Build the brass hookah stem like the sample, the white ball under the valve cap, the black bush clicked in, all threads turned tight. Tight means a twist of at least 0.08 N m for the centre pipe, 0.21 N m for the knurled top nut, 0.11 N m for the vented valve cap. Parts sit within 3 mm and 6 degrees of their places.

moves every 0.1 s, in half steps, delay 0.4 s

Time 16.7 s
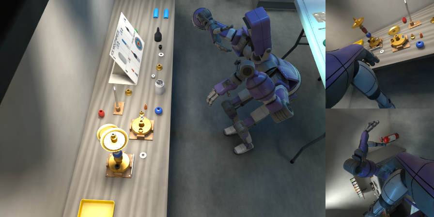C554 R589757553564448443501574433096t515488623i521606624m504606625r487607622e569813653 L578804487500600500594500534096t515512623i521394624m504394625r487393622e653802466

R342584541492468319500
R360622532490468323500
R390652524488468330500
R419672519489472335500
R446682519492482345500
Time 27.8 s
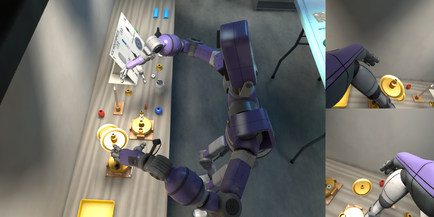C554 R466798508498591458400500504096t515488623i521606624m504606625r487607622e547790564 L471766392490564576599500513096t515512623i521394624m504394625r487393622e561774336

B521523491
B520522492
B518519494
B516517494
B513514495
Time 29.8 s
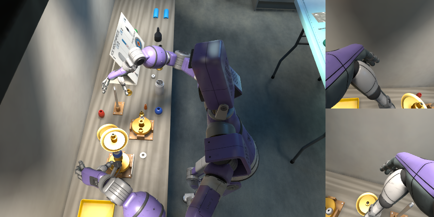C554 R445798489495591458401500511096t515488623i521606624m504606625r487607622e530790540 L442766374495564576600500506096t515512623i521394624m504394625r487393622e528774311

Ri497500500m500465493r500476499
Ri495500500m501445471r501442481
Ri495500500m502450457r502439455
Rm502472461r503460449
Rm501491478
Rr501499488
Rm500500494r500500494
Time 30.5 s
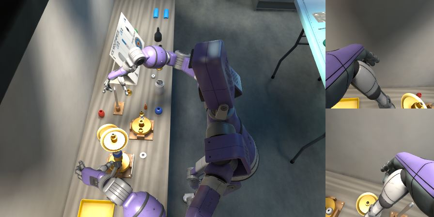C554 R445798489495591458401500511080t515488623i517605624m505560609r487564614e530790540 L442766374495564576600500506096t515512623i521394624m504394625r487393622e528774311

Rm500500496
hold
hold
hold
hold
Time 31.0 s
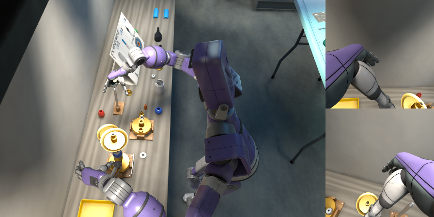C554 R445798489495591458401500511072t515488623i515605624m506544576r490540568e530790540 L442766374495564576600500506096t515512623i521394624m504394625r487393622e528774311

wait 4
R495518529500502500500t500505502i500489502
R488538560498504501500t500511502i500483502
R486556587497506500500t500511501i500484501
R486566597497506500500t500512500i500489500
R487574598498506501500t500510500i500489500
R489580594498506501500t500511500i500488500
R491588590500508500500t500512500i500490500
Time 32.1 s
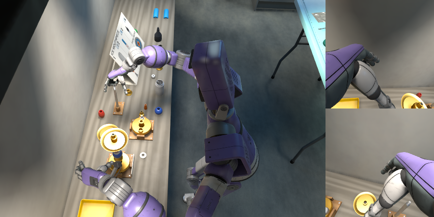C554 R444802495495590458401500513063t515492624i515596626m506544575r490540566e533791541 L442766373495564576600500506096t515512623i521394624m504394625r487393622e528774311

R493596583t500510500i500495500
R494604570500506500500t500509500i500497500
R495608559t500512498i501484497m500500499r500501499
R498616550503504500500t500499500i500499500m500500499r500501500
R499616538t500501500m501500500
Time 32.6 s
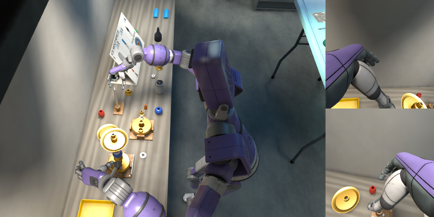C554 R441821519492589456402500518036t515510625i515577626m506544575r490540566e541793544 L442766374495564576600500506096t515512623i521394624m504394625r487393622e528774311

R499618528m500500501
R500618520503500500500t500501500
R501598512504500499500
R502572506
R501538502
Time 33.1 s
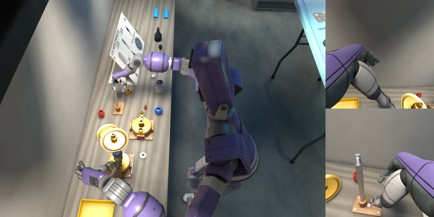C554 R439849534491590457402500521024t515518624i516571625m506544574r490541566e541802539 L442766374495564576600500506096t515512623i521394624m504394625r487393622e528774311

R500514500
R498500501
hold
hold
R495512484503500500500t500503500i500497500
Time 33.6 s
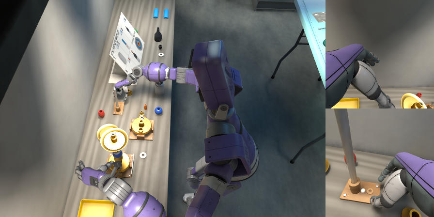C554 R440871537491590458402500521025t515519624i515574626m506544575r490541566e536810531 L442766374495564576600500506096t515512623i521394624m504394625r487393622e528774311

R491524469t500505500i500495500
R492530463t500505500i500495500
R492528470t500505500i500494500
R495528474t500504500
R494524476t500504499i500495499
R496514485t501517495i502482494m500500497r500500497
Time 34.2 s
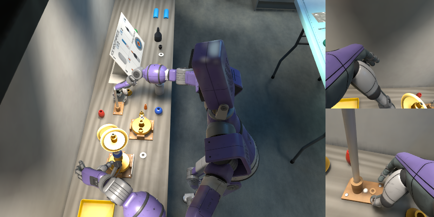C554 R439874534491591459402500521022t515521624i515572626m506544575r490541566e536812530 L442766374495564576600500506096t515512623i521394624m504394625r487393622e528774311

Rt500503499i500496499m500500499r500499500
R500506497t500512497i501489497m500500498r500500498
Rt498493503i498509503m500500502r500500501
Rt498492503i498509502r500500501
Rt498492502i499506502
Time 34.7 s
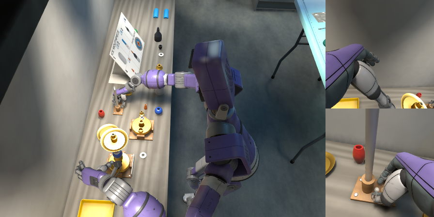C554 R437879528491591459402500521009t516529623i516562624m506544574r490541566e534814526 L442766374495564576600500506096t515512623i521394624m504394625r487393622e528774311

R503504500t499501500i500496500m500500499r500500499
R503502500t499504499i501492499m500500497r500500497
Rt500505499i501492498
Rt500505499i501494498m500500497r500500497
Rt500505499m500500497r500500497
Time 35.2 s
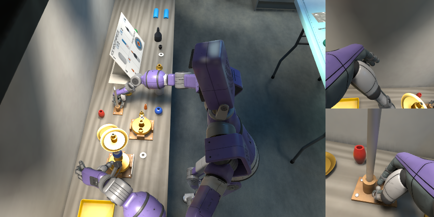C554 R437879527491591459402500521007t516532624i515563625m506544575r490540566e534814526 L442766373495564576600500506096t515512623i521394624m504394625r487393622e528774311

Rm500500497
Ri500498500m500500497r500500497
Rm500500497
Ri500497499m500500497r500501498
Rt499505499i500496499m500500497
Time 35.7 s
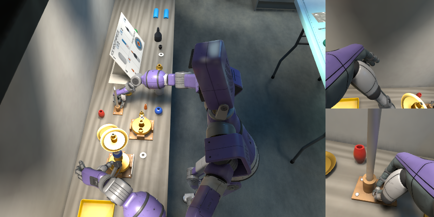C554 R438879527491591459402500521002t516534624i516557624m506544571r490540562e534814526 L442766374495564576600500506096t515512623i521394624m504394625r487393622e528774311

Ri501496499r500501499
Rm500501498r500501499
R500500500i501495499r500501499
R502482506
R507460512e520480530
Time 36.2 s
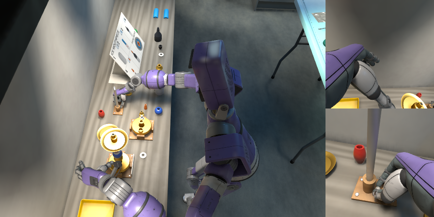C554 R438879527491591459402500521001t516534624i516557624m507544566r490541559e534814526 L442766374495564576600500506096t515512623i521394624m504394625r487393622e528774311

R528448516507500500500t501506498
R555454508513498497500
R579458487519494495500
R593462461524492494500
R597466433529488495500
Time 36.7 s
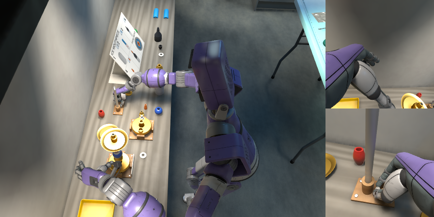C554 R438875529491591460402500521001t515535624i516557625m507545564r490542557e536813529 L442766374495564576600500506096t515512623i521394624m504394625r487393622e528774311

R591472415529486495500
R582476409529484495500
R574478410529484495500
R558480425523488497500
R543486441516492498500
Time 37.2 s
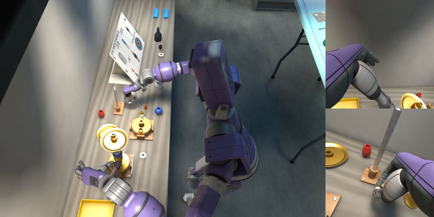C554 R458865524496597477401499516000t516535623i516557625m507545564r490542557e556802544 L442766374495564576600500506096t515512623i521394624m504394625r487393622e528774311

R524494469509496498500t501505499i500494498
R510498487
hold
hold
R496508488499498498500
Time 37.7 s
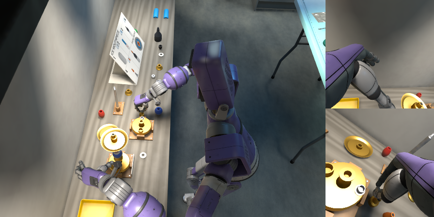C554 R475860504499600499400499505000t516535623i516557625m507545564r490542557e563801545 L442766374495564576600500506096t515512623i521394624m504394625r487393622e528774311

R494514476
R494518472499498498500
R497516480
R499516488
R499514496
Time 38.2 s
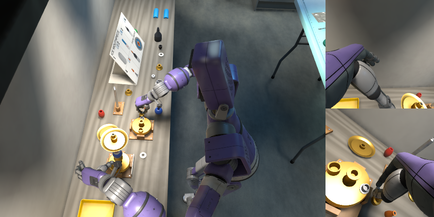C554 R476860502500600501400500504001t516535624i516557625m507545564r490542557e563802544 L442766374495564576600500506096t515512623i521394624m504394625r487393622e528774311

R500508500
hold
hold
hold
Rt501503499i501497499
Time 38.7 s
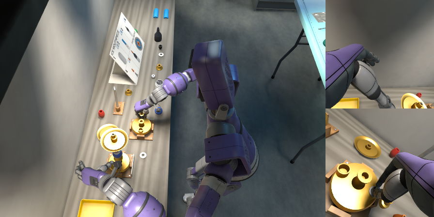C554 R476864498500600500400500503001t516535624i516557625m507545564r490542557e561808541 L442766374495564576600500506096t515512623i521394624m504394625r487393622e528774311

Rt500501500i500499500
Rt500499500i500501500
Rt500498500i500502500
Rt500497500i500502500
R498498501t500497500i499503500
R499482506t500494500i499507500m500500502r500499503
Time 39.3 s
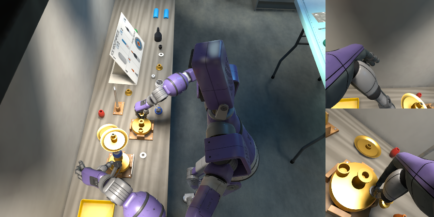C554 R476865498500600500400500503001t516535624i516557625m507545564r490542557e561808541 L442766374495564576600500506096t515512623i521394624m504394625r487393622e528774311

R500466513t499496500m500497504r500499505
R499458516t499497500m500498505r500498506
R500462513i500502500m500500503r500499505
R500476507m500500502r500499504
Rm500500502
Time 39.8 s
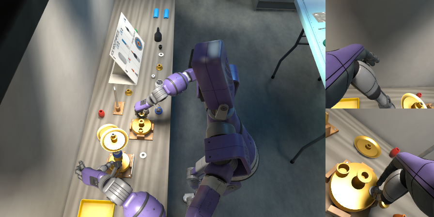C554 R476864498500600500400500503007t516531624i516561625m507545564r490542558e561807541 L442766374495564576600500506096t515512623i521394624m504394625r487393622e528774311

Rm500500502
R500500500m500500502
Rt500499500i500501500m499501503
Rt500495502i500506502m499501507
Rt500484503i501519503m499505525
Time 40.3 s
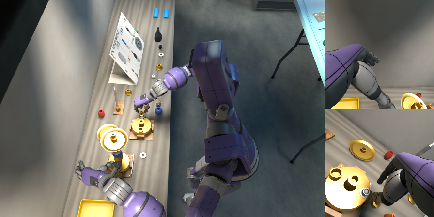C554 R476856501500600500400500503012t515528624i515566625m507543570r490540566e561802545 L442766374495564576600500506096t515512623i521394624m504394625r487393622e528774311

Rt500471501i504529501m498528545
Rt500467498i504530498m499552546
Rt500474496i506522496m500552528
Ri505511497m503539508
Rm502519500
hold
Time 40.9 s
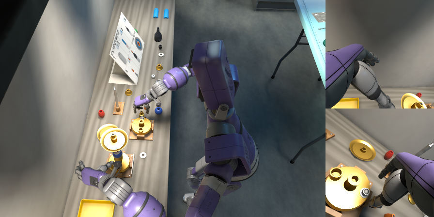C554 R476856501500600500400500503050t515508627i517590628m504555608r490540566e561802545 L442766374495564576600500506096t515512623i521394624m504394625r487393622e528774311

hold
hold
R500504526500512500500t500508502i500498501m500497500
R500508556500528500500t500514502i500492501m500491500
R499512587500542500500t500516501i500489501m500488500
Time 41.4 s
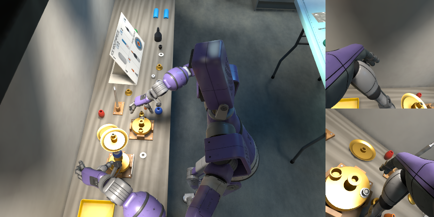C554 R476856501500600500400500503096t515488623i523606624m506606625r490540566e561802545 L442766374495564576600500506096t515512623i521394624m504394625r487393622e528774311

R499516604500550500500t500512500i500490500m500488500
R499518617502558499500t500509499m500488500
R500518618502560499500i501493499m500488500
R500516621502560499500t500506500i501490500m500495500
R500516621502560499500i500496500m500495500
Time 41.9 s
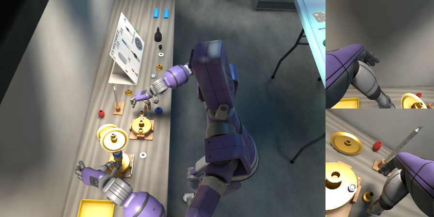C554 R475858513500600500403500524079t515502625i523595627m506597625r490540566e564800546 L442766374495564576600500506096t515512623i521394624m504394625r487393622e528774311

R502518620502560499500i500496500e490514493
R503518622503560500500t500502500i499500500m500498500e483516491
R506518622503560500500t500507500i500497500m500497500r500501498e479518489
R512516620502558499500t500499500i500501500m500499500r500501500
R523518619500558500500t500498500i500498500r500500501
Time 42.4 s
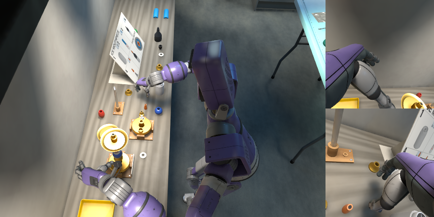C554 R475862544501600499428501569059t515511624i524585626m506584625r490540566e566801545 L442766374495564576600500506096t515512623i521394624m504394625r487393622e528774311

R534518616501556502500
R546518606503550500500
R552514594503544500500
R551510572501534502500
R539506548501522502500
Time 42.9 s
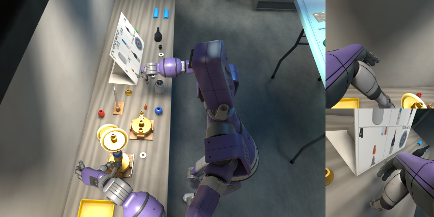C554 R479867575501600499472502596056t515512624i524584626m506582625r490540566e560805543 L442766374495564576600500506096t515512623i521394624m504394625r487393622e528774311

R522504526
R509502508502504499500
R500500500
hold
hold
